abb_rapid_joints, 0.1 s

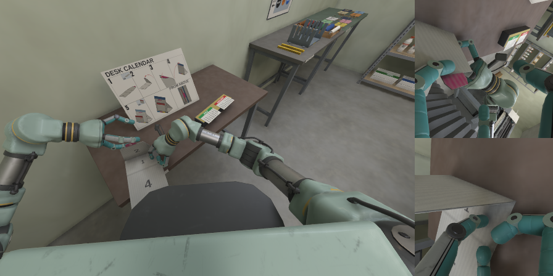R joints 50 0 -69 81 -132 72 -52, 432 224 12, -8 69 -72, 9 -72 -69, 10, tips 0 -1 147, 17 9 108, -16 9 108. L joints 15 55 -2 115 -108 88 -5, 448 265 159, 33 -74 -59, 91 8 41, 91, tips 0 54 147, 46 -26 147, -47 -27 147. Torso joints 378. Base. Camera 96 -4 584, 60 -4 -80, -7 -100 0
T_ROB_R: MoveAbsJ [50.3,0.1,-68.6,80.6,-132.0,72.4,-51.9], vmax, fine, tool0;
T_ROB_R: g_MoveTo 9.8;
T_ROB_R: Set_thumb [0.0,-0.7,146.8];
T_ROB_R: Set_index [16.7,9.4,108.5];
T_ROB_R: Set_middle [-16.4,9.3,108.1];
T_ROB_L: MoveAbsJ [15.0,55.2,-1.8,114.8,-108.1,87.9,-4.8], vmax, fine, tool0;
T_ROB_L: g_MoveTo 91.3;
T_ROB_L: Set_thumb [0.0,53.8,147.1];
T_ROB_L: Set_index [46.4,-26.4,146.5];
T_ROB_L: Set_middle [-46.6,-26.8,146.6];
Set_torso [378.0];
Set_base [0.0,0.0,0.0];

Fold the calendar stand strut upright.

T_ROB_R: MoveAbsJ [49.9,-0.3,-69.2,79.2,-132.4,72.2,-52.1], vmax, fine, tool0;
T_ROB_R: g_MoveTo 13.3;
T_ROB_R: Set_thumb [0.0,6.5,143.0];
T_ROB_R: Set_index [16.8,9.5,108.5];
T_ROB_R: Set_middle [-16.5,9.4,108.1];
T_ROB_L: MoveAbsJ [11.0,55.6,1.1,120.6,-108.2,86.7,-1.1], vmax, fine, tool0;
T_ROB_L: Set_index [45.7,-26.4,146.5];
T_ROB_L: Set_middle [-46.5,-26.9,146.2];
Set_base [0.1,-0.1,0.0];
